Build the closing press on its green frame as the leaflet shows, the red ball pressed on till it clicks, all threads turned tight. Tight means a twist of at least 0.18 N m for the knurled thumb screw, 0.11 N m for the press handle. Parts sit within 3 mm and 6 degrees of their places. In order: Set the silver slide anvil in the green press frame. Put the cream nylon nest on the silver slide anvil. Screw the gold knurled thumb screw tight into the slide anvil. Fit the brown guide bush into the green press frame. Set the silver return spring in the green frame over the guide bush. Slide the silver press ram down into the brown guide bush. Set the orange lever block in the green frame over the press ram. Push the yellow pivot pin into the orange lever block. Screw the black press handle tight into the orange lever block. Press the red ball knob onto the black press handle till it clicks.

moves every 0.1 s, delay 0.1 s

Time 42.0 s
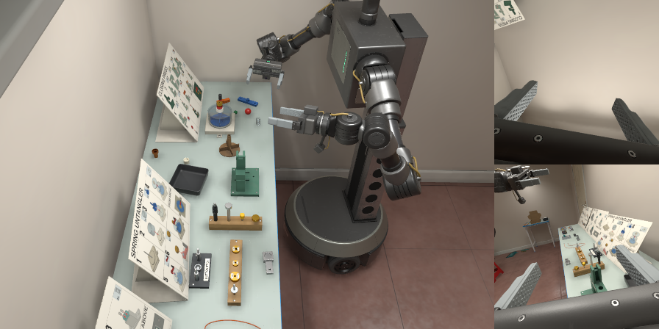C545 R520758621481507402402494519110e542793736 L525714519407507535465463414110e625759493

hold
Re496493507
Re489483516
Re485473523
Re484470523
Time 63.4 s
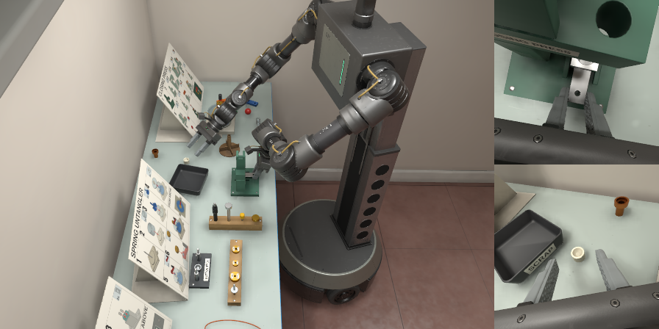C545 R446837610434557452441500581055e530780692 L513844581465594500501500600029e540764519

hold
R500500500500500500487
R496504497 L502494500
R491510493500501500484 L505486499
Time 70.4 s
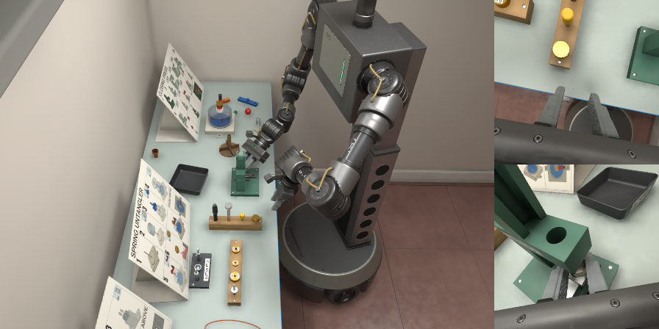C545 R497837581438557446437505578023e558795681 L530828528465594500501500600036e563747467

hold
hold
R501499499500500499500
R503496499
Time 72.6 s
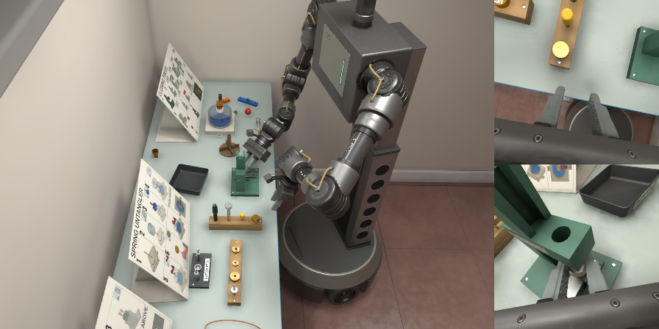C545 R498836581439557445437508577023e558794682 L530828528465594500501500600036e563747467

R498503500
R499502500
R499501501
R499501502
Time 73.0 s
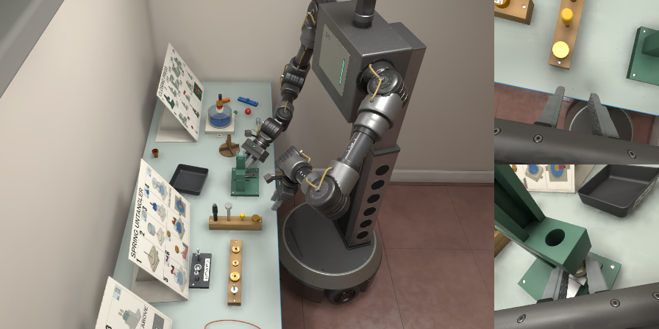C545 R497837581440557444437509577023e557794682 L530828528465594500501500600036e563747467

hold
R500501500501499501500
R501503499503499502500
R501504499505500504500
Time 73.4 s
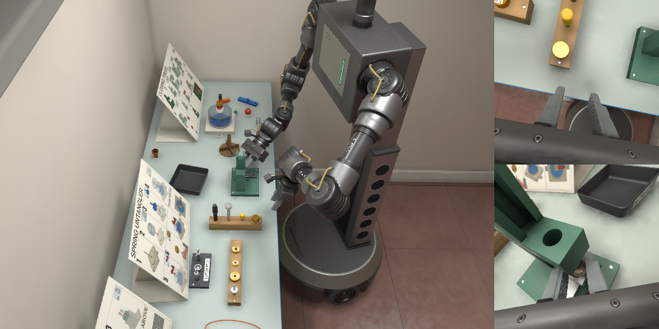C545 R497837581440557444437508577023e557794683 L530828528465594500501500600036e563747467

R502505499506500504500
R500500500500500499500
R499500501
hold
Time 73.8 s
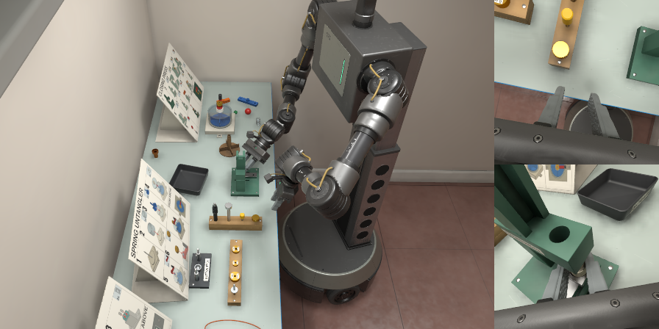C545 R497838581437557447436502577023e558795681 L530828528465594500501500600036e563747467

hold
hold
hold
R501499499
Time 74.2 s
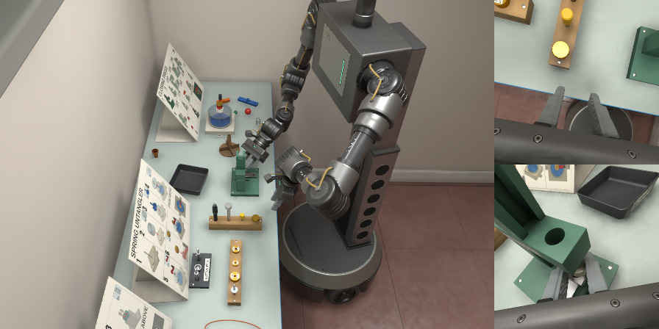C545 R497837581439557446436505577023e557794682 L530828528465594500501500600036e563747467

R503496499499500499500
R506495499
R508497500501500501500
R510498500
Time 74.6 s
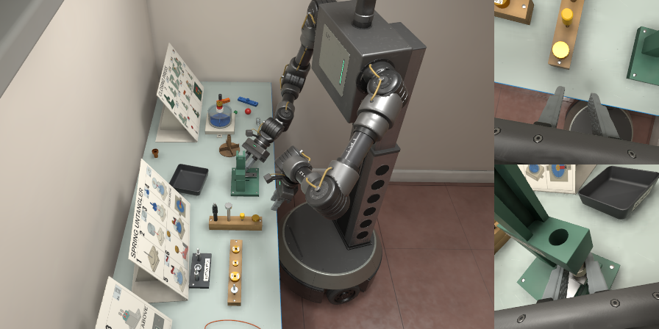C545 R498836581439557445437506577023e557794682 L530828528465594500501500600036e563747467

R510498499501500501500
R507499500
hold
hold
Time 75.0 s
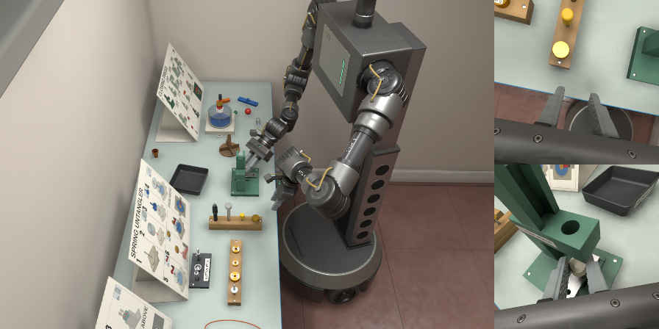C545 R502836581438557446436504577023e560795681 L530828528465594500501500600036e563747467

hold
R499500500
R497500500
R495501500499501499500
R494501500498501499500
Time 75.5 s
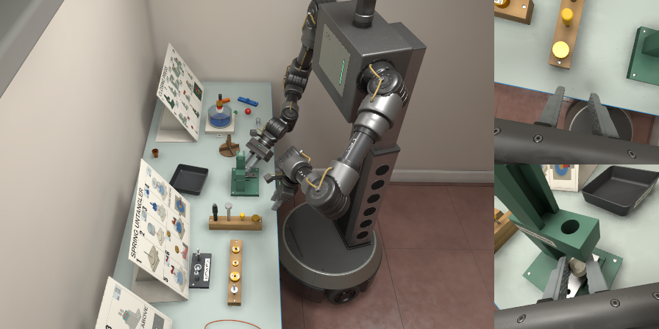C545 R501836581438557446436504577023e560795682 L530828528465594500501500600036e563747467

R494501500498500499500
R495501500
R495501500499500499500
R495501500498500498500
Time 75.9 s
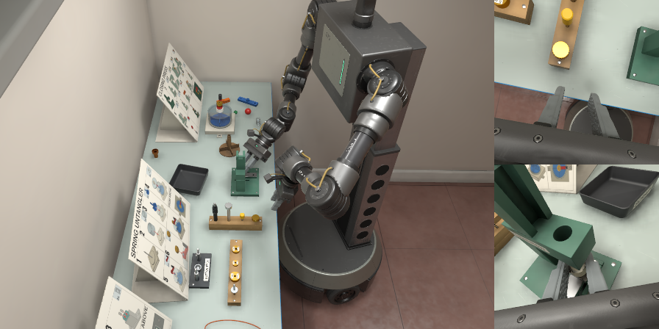C545 R499836581439557445437506577023e558795682 L530828528465594500501500600036e563747467

R496501500
R497502500
R499502501
R499501502
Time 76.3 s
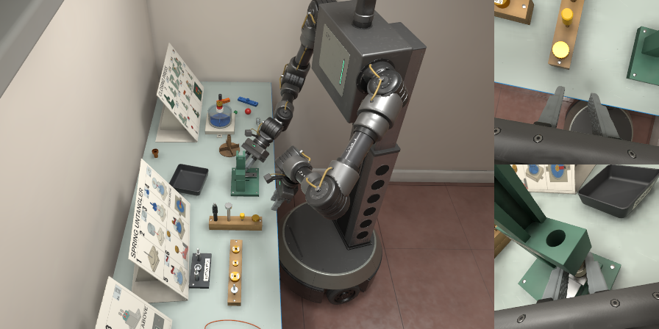C545 R497837581440557444437509577023e557794682 L530828528465594500501500600036e563747467

R499501502
R499501501
R500502500501500501500
R501503500503500503500
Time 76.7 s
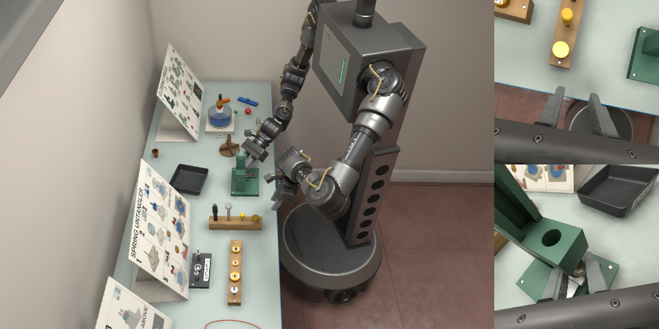C545 R497837581440557444437509577023e557794683 L530828528465594500501500600036e563747467

R502504499505500504500
R502505498506500504500
R500500500500500500500
R499500501
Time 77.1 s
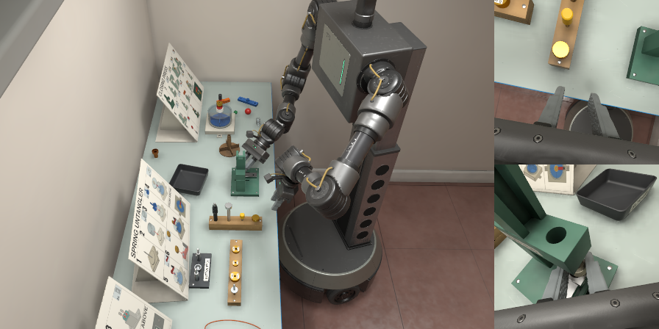C545 R497838581436556448437501578023e558795680 L530828528465594500501500600036e563747467

hold
R500500500500500499500
hold
hold
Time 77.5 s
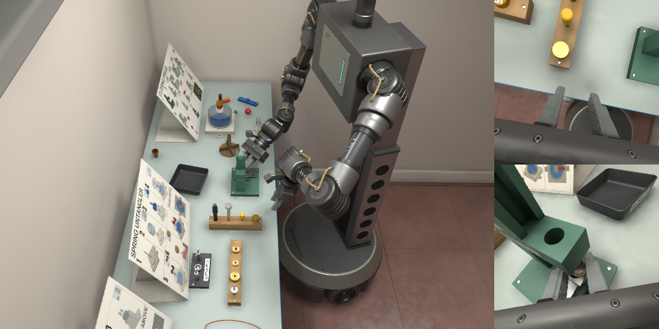C545 R497837581437556446437504578023e557794681 L530828528465594500501500600036e563747467

R501498499499500499500
R503496499
R506496499
R509497499502499501500
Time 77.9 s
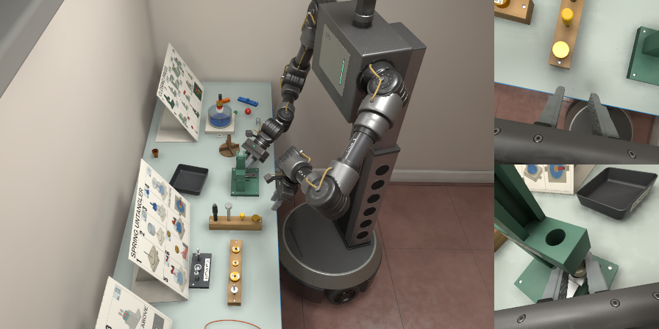C545 R497837581438557446437505578023e557794682 L530828528465594500501500600036e563747467

R511498499503500502500
R510498500503500502500
R507499500502500501500
hold
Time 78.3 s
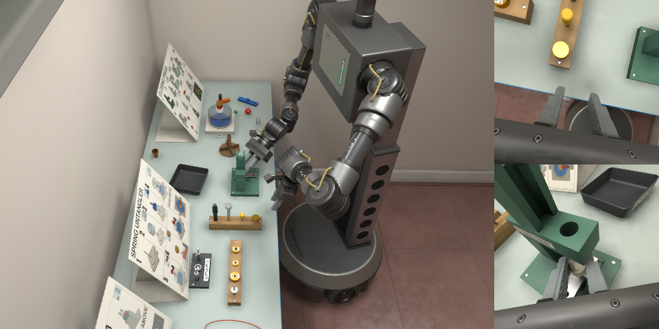C545 R501836581437557448437502578023e560795681 L530828528465594500501500600036e563747467

hold
hold
R499500500
R497500500499500499500
R495501500498500499500
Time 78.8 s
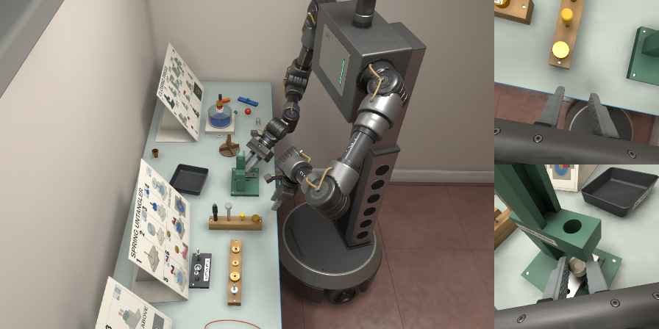C545 R502836581437558448437501577023e560795680 L530828528465594500501500600036e563747467

R494501500497500498500
R495501500497500498500
R495501499497500498500
R496501499
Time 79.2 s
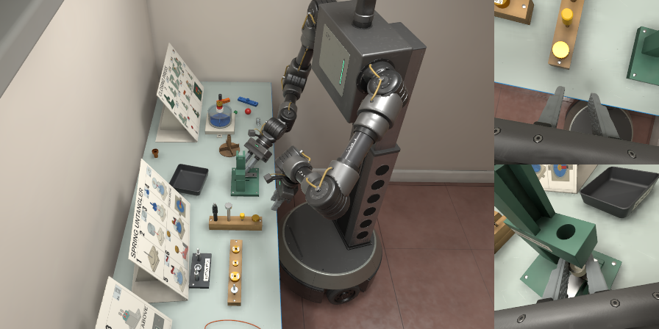C545 R499836581438557446437505577023e558795682 L530828528465594500501500600036e563747467

R495501499498500498500
R496502500
R497503500499500499500
R499502501
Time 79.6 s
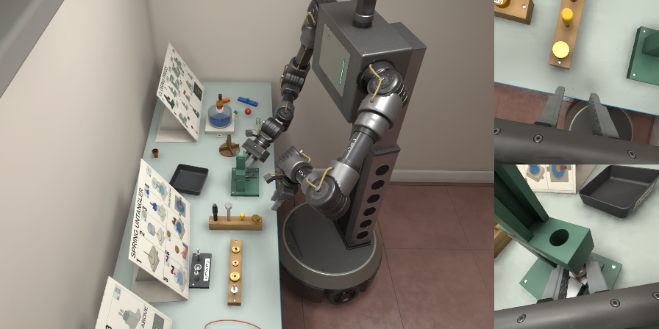C545 R498837580440557445437508577023e557794682 L530828528465594500501500600036e563747467

R499501501
R499500502
R499501501
R500501500501500501500
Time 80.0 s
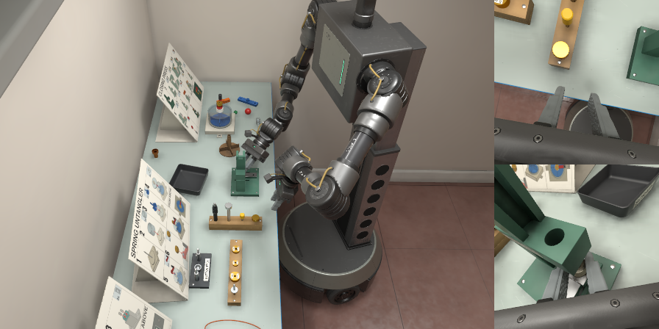C545 R497837581440557444437509577023e557794682 L530828528465594500501500600036e563747467

R501502499503500503500
R502503499505500504500
R502504498505500504500
R502505498504500503500
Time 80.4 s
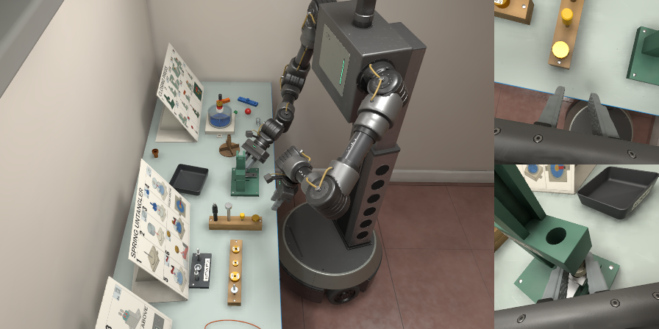C545 R497837581437557446437504578023e557795681 L530828528465594500501500600036e563747467

hold
hold
hold
R500499500500500500513
hold
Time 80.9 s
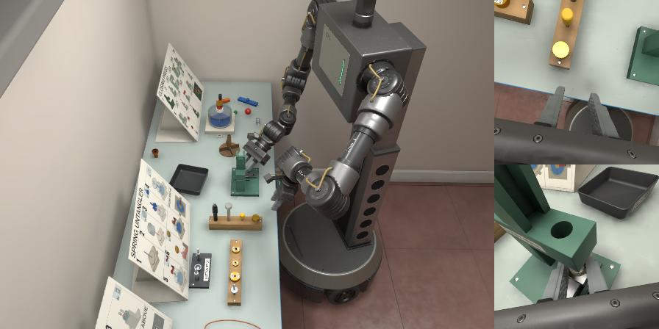C545 R498839580436557448437499578023e558795679 L530828528465594500501500600036e563747467

hold
hold
hold
hold
